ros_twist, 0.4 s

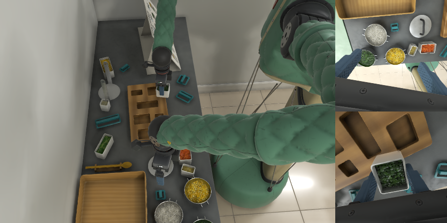R 572 105 909, 0 0 -100, 11 -99 0, 54. L 432 605 1126, 0 0 -100, 0 -100 0, 110. Base. Camera 317 1024 2017, 14 -57 -81, -97 -24 -1

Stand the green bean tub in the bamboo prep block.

right_twist: {linear: {x: 0.118, y: -0.074, z: -0.038}, angular: {x: 0.00, y: -0.01, z: 0.52}}
right_gripper: {position: 0.048}
left_twist: {linear: {x: 0.000, y: 0.000, z: 0.000}, angular: {x: 0.00, y: 0.00, z: 0.00}}
left_gripper: {position: 0.110}
cmd_vel: {linear: {x: 0.000, y: 0.000}, angular: {z: 0.000}}
